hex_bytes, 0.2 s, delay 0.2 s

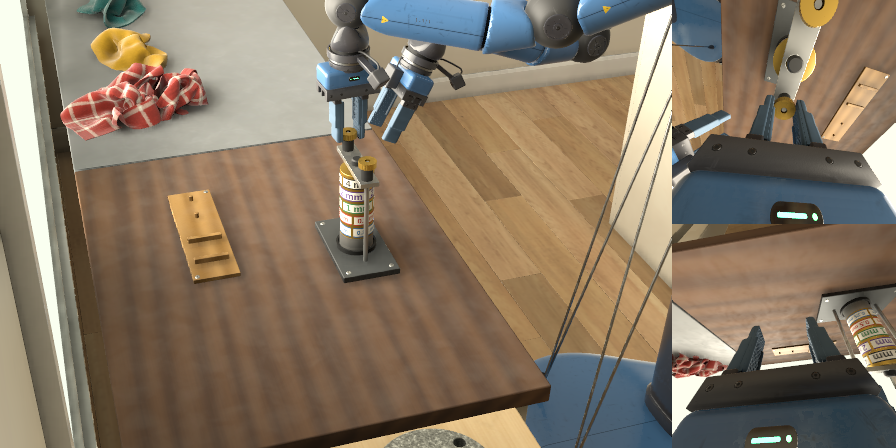R 91 895 1683, -43 89 -16, 34 0 -94, 60. L 22 820 1528, 0 100 0, -93 0 -37, 28. Base. Camera 1028, 0 55 83, 100 0 0

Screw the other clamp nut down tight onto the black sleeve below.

8008008008008008005DA8008008008037FDD4DFFF800800800
